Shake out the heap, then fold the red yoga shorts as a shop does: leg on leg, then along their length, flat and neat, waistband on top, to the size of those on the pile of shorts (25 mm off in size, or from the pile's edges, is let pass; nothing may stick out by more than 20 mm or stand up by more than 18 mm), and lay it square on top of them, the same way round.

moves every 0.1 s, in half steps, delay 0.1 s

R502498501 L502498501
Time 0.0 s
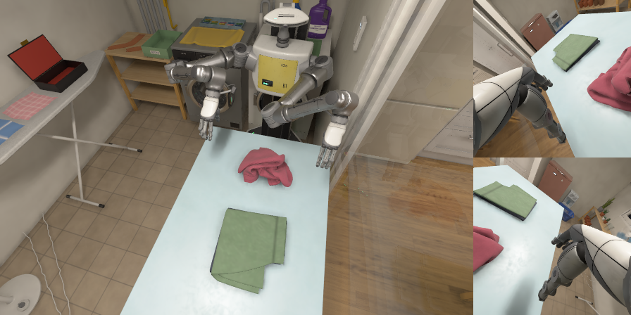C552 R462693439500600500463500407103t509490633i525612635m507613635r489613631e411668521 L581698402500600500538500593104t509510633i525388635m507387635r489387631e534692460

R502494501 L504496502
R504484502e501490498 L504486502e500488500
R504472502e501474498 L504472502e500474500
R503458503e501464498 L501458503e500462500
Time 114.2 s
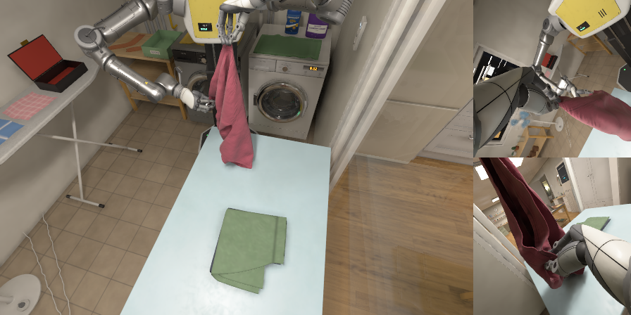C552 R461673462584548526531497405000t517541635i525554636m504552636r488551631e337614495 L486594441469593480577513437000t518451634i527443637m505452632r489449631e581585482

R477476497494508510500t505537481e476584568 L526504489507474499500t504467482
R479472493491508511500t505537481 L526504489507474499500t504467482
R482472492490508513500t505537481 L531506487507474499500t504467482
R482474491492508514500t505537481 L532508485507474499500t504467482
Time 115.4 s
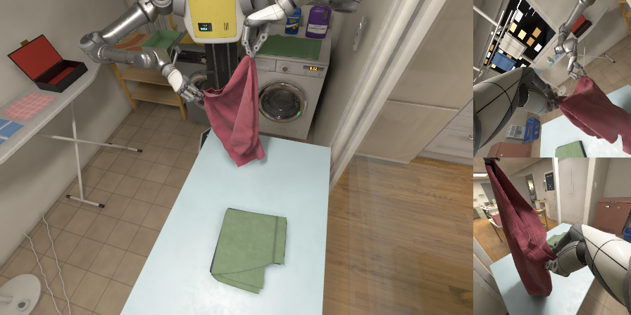C552 R450657454567574502516487402000t517542635i525554636m504552636r488551631e330626508 L506599431482596479598517492000t518451634i527443637m505452632r489449631e596582497

R499460491492508518500t505537481 L537510485503472503500t504467482
R500460489491508518500t505537481 L537510485501472503500t504467482
R503460488491508518500t505537481 L536510487500474504500t504467482
R505458487491506518500t505537481 L536510487502476505500t504467482
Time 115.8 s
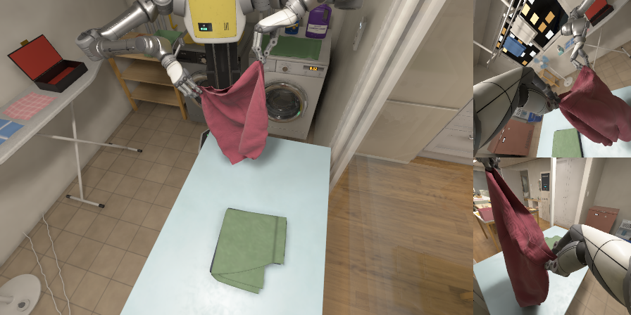C552 R449649451557582493512483402000t517542635i526555636m504552636r488551631e333620502 L514602427484596478597519512000t518451634i527443637m505452632r489449631e600582503

R508460486492506518500t505537481 L537510485502476505500t504467482
R508460486492508518500t505537481 L537512485502476505500t504467482
R510460487492508518500t505537481 L537512485501476507500t504467482
R514458486493506517500t505537481e538452455 L538512487501476507500t504467482e512494522
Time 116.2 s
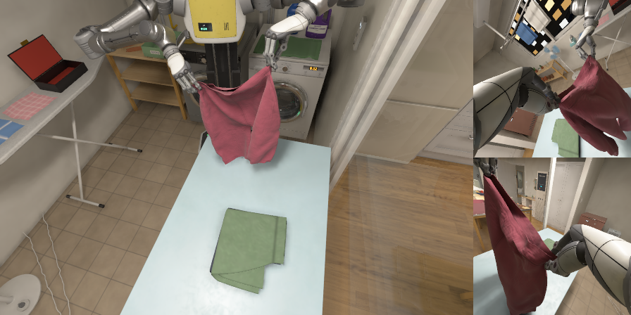C552 R450641447545588486510479403000t517542635i526555636m504552636r488551631e339614494 L522605423484596477593522529000t518451634i527442637m505452632r489449631e604583509

R514460486493506517500t505537481e536448459 L536512487501476507500t504467482
R516460487491506518500t505537481 L534510486501478507500t504467482
R516460487491506518500t505537481 L533510488503480508500t504467482
R519460486493506517500t505537481 L533512488503480508500t504468482
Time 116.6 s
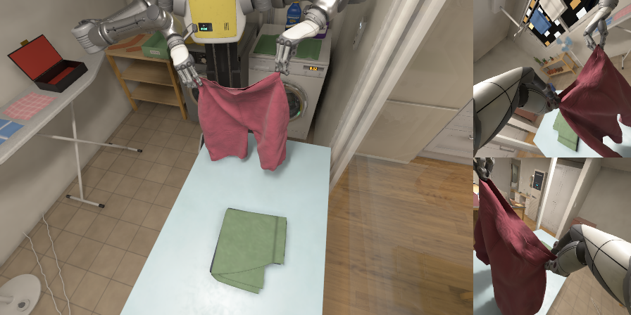C552 R453634444533592479508475404000t517542635i526555636m504552636r488551631e347604485 L530608420483596476585527545000t518451634i527442637m505452632r489449631e607581514

R519462486494506515500t505537481 L533512488501480507500t504468482
R519464486494506515500t505537481 L531510489501482507500t504468482
R521464487494506515500t505537481 L528510490501482507500t504468482
R520466489494506515500t505537481 L526510489502484505500t504468482
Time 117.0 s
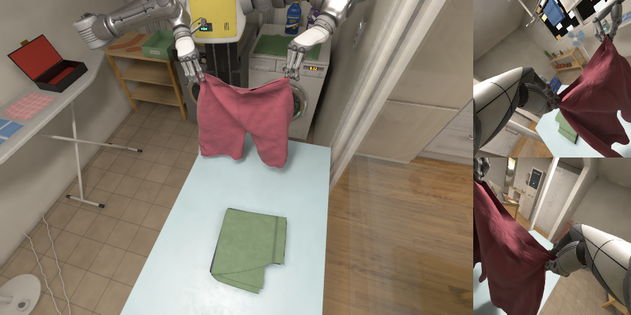C552 R457626440521594473507471405000t517542635i526555636m504552636r488551631e357596478 L537611416481595476576530557000t518451634i527442637m505452632r489449631e609582518

R520468489494506515500t505537481 L526510489500484504500t504468482
R520470489495504513500t505537481 L525508491500486506500t504468482
R519470491495504511500t505537481 L525506493500486506500t504468482
R516472492494504510500t505537481 L520506493502488505500t504468482
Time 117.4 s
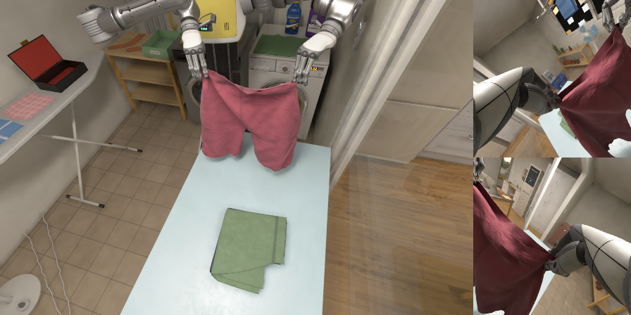C552 R461620436510595469507468405000t517542635i526555636m504552636r488551631e367588473 L543614413479594474568533566000t518451634i527442637m505452632r489449631e610582521

R516476493494502508500t505537481 L518506494502490505500t504468482
R510482498497502507500t505537481 L512502498501492503500t504468482
R502490501t505537481 L504500502t504468482
R497496503t505537481 Lt504468482
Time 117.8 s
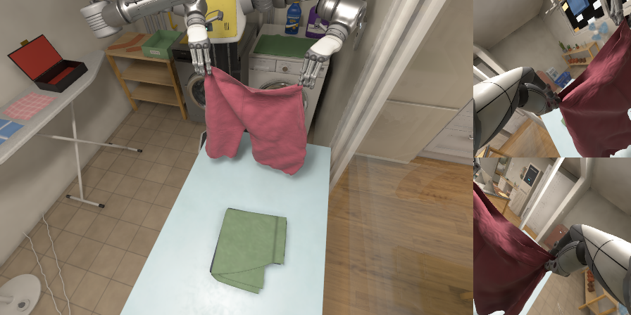C552 R465615434503594466507466406000t517542634i526555636m504552636r488551631e374583471 L547616412477594474562534571000t518451634i527442637m505452632r489449631e611583522

Rt505537481 Lt504468482
Rt505537481 Lt504468482
Rt505537481 L497496503t504468482
Rt505537481 L497496503t504468482
